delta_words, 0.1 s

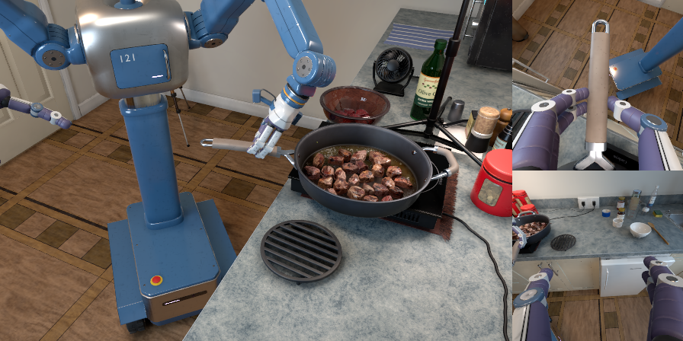R -395 407 616, 76 52 -40, -45 -3 -89, 126, tips 0 -75 146, 12 74 147, -12 74 147. L -1 576 846, -53 85 2, 6 1 100, 22, tips 0 20 145, 12 -19 146, -12 -18 146. Camera 1634, 0 61 79, 100 0 0

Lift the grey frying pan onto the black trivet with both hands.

R near 1 L down 2 near 6 ccw 5 close 15t500468482i500526488m500526488
